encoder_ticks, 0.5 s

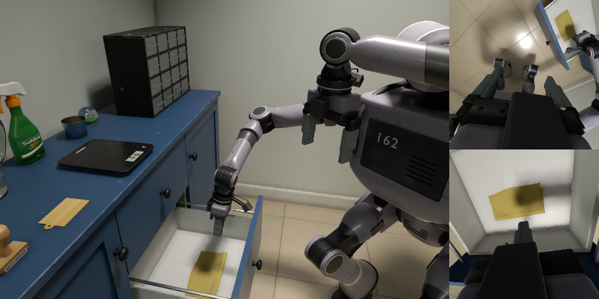R joints 70 53 -93 84 74 -61 81, 507 -343 495, 18 1 -98, -70 -70 -13, 0. L joints 134 -3 -104 63 -44 97 -116, 402 -33 919, 0 0 -100, 0 -100 0, 94. Torso joints 93. Camera 885 365 1210, -45 -77 -45, -86 51 -2
2840,2647,991,2998,2886,1354,2971,0,3574,2015,870,2770,1548,3156,729,94,93

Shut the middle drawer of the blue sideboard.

2903,2649,956,3349,2710,1110,3319,0,3574,2015,870,2772,1547,3155,730,94,93
